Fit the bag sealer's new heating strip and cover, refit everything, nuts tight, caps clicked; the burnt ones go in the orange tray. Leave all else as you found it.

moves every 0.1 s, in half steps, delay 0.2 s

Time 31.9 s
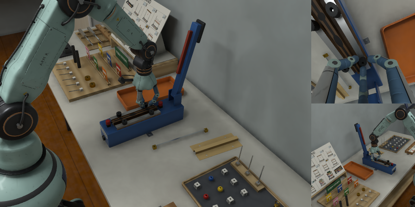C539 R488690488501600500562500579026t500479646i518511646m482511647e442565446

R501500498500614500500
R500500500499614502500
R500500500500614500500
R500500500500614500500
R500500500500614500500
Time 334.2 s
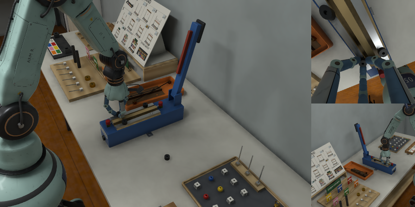C539 R462691472500600500449500414016t500484646i513508646m486508646e430555438

hold
Ri502501501
R500500500500496500500
R500498500500476500500i503501501
R500494500500452500500
R500496500500422500500
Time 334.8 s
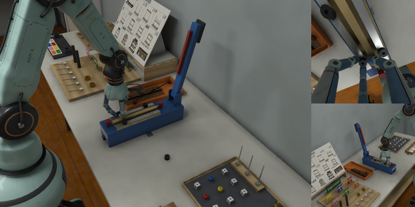C539 R462691472500600500455500410020t500481646i515509645m485509646e430555437

R500498500500398500500t500499500m498501500
R500500500500386500500t500498500
R500500500500384500500
R500500500500384500500i501501501
R500500500500384500500
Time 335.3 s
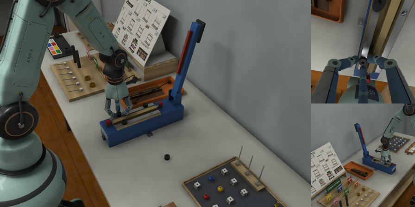C539 R462690472500600500543500410024t500480646i517510646m483510646e429554437

R500500500500384500500m499501500
R500500500500384500500
R500500500500386500500
R500500500500386500500
R500500500500386500500
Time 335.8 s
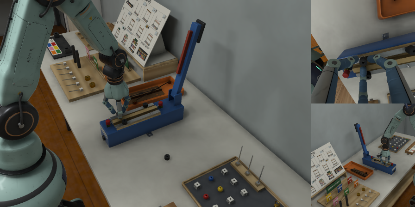C539 R462690472500600500600500496026t500479646i518510647m482511646e429554437

R502500501500384500500
R502500501500384500500
R500500500500384500500
R500500500500384500500
R500500500500386500500
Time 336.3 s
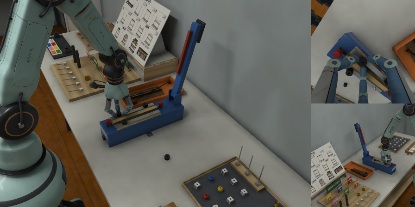C539 R462690473500600500551500586026t500479646i518510647m482511646e429554437

R500500500500386500500
R500500500498386499500
R500500500498384499500
R500500500500384500500
R500500500500384500500
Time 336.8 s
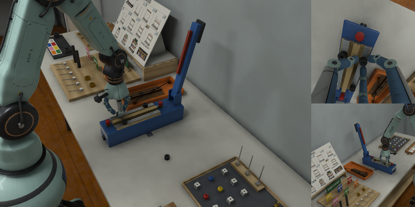C539 R462690472500600500449500586026t500479646i518510647m482511646e429554437

R500500500500384500500
R500500500500386500500
R500502500500388500500t500504501i495497500m503498501
R500504500500408500500
R500504500500434500500t500504500m504498500
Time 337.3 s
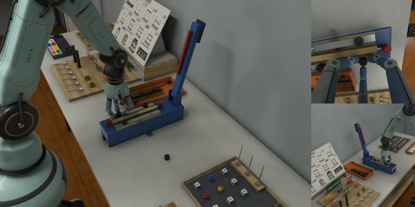C539 R462690472500600500400500507026t500479646i518510647m482511646e429554437

R500502500500464500500t500505500i496497500m505497500
Rt500502499i497498499m503498499
Rt500507496i490494494m509495495
R500502500t500512494i484490490m515491491
R500502500500504500500t500514493i483489489m516491490
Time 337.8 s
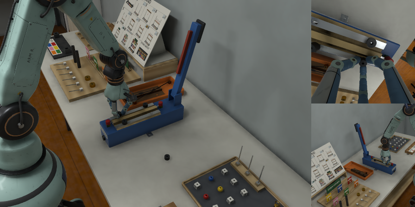C539 R462691472500600500406500466016t500484647i513508647m486508647e430555438

R500500500500524500500
R500500500500550500500
R500500500500580500500m514490491
R500500500500602500500
R500500500500612500500i483489489m515489490
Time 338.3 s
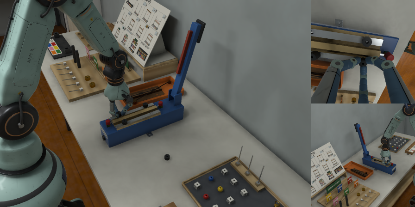C539 R462691472500600500400500502013t500485646i512508646m488508646e430555438

R500500500500616500500t500515492i481487487m518488488
R500500500500616500500t500517490i479486485m520487486
R503500499500616500500t500518490i478486484
R501500498500616500500
R500500500500616500500i478485484m520486486
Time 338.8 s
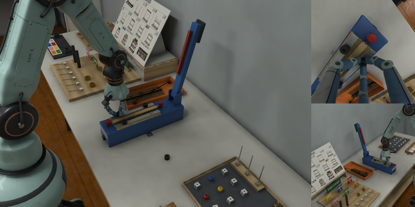C539 R462691473500600500452500588013t500486646i512508646m488508646e430555438

R500500500500616500500
R501498498500616500500
R501498498500616500500
R501500498502614501500
R501500498502616501500
